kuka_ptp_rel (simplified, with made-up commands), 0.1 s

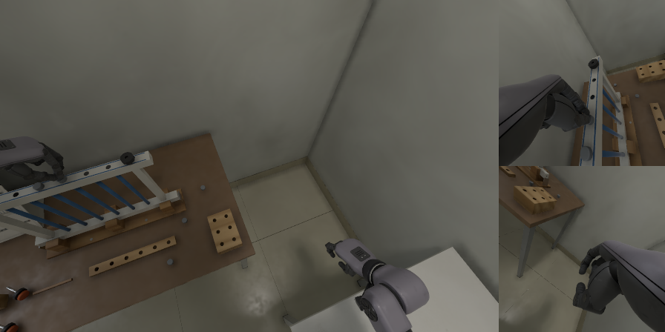R joints -36 23 134 21 -58 -6, 288 -292 106, 0 0 -100, 94 35 0, 7, tips 16 31 108, 22 62 110, 5 44 74, -11 40 66, -27 38 59. L joints 34 49 98 75 -97 -28, 531 440 375, 0 0 -100, -71 71 -1, 0, tips 15 -40 125, 21 -52 126, 5 -51 125, -11 -40 66, -27 -37 59. Torso joints 477. Base. Head -6 60. Camera 226 -7 854, 50 -6 -87, -11 -99 0

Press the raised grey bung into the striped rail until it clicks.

L: PTP_REL {A1 -0.43, A2 0.15, A3 0.02, A4 0.08, A5 0.39, A6 -0.16}
L: SET_thumb({thumb_x 0.9, thumb_y -7.7, thumb_z -3.4})
L: SET_index({index_x -0.6, index_y 4.8, index_z -1.8})
L: SET_middle({middle_x 0.0, middle_y 4.6, middle_z -1.9})
L: SET_ring({ring_x 0.3, ring_y 0.0, ring_z -2.1})
